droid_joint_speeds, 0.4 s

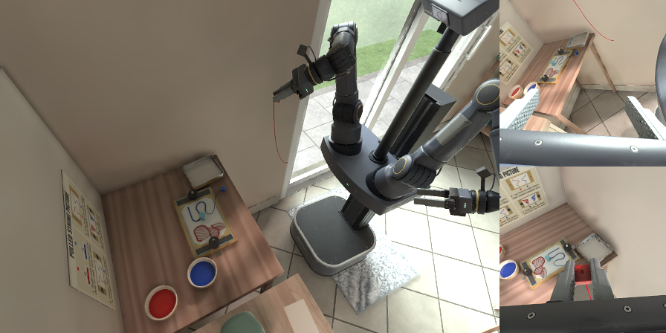R joints -26 15 23 80 112 -87 72, 497 -137 1369, 68 -37 -63, -48 -88 0, 19. L joints 46 -23 -25 119 37 99 20, 214 316 1213, 56 -71 -44, -80 -32 -51, 110. Torso joints 576. Base. Camera 896 501 1891, -27 -58 -77, -91 41 2

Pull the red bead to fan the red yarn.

[0.35, 0.21, -0.15, -0.40, -0.02, 0.45, -0.43, 1.00, 0.00, 0.00, 0.00, 0.00, 0.00, 0.00, 0.00, 0.00, 0.000, 0.000, 0.000, 0.000]
